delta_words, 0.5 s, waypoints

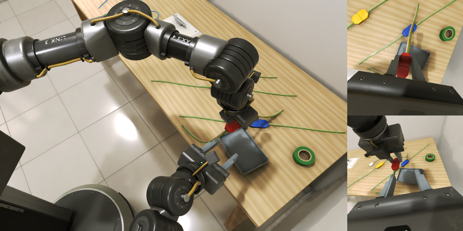R 79 596 244, 62 47 63, 71 0 -70, 51. L 141 638 358, 23 96 15, 57 -1 -82, 31. Camera 782, -7 85 51, 100 9 0

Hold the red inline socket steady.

R up 1 L left 6 up 1 near 60 tipnear 1 ccw 10 tipleft 1 close 31
